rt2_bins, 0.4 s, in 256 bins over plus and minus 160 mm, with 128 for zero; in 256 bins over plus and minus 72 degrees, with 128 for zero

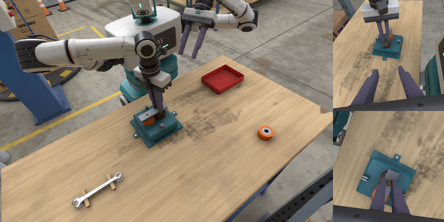R 361 -176 978, 0 1 -100, 97 25 0, 14. L 296 39 1087, 19 -63 -76, -96 -29 0, 52. Camera 805 -408 1488, -58 35 -74, 60 79 -10

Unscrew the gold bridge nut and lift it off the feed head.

0 128 128 128 128 128 191 255 128 128 128 128 128 128 152
